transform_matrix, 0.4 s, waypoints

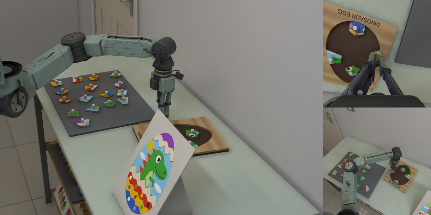R 766 -50 904, -1 0 -100, -17 99 0, 9. Base. Camera 126 -1505 1766, 35 81 -47, 92 -39 2
matrix: -0.986 -0.167 -0.008 0.766 -0.167 0.986 -0.002 -0.050 0.008 -0.001 -1.000 0.904; gripper: 0.009
base: 0.000 0.000 0.000

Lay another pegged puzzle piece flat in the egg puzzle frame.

matrix: -0.990 0.143 -0.002 0.768 0.143 0.990 0.001 -0.121 0.002 0.001 -1.000 0.904; gripper: 0.000
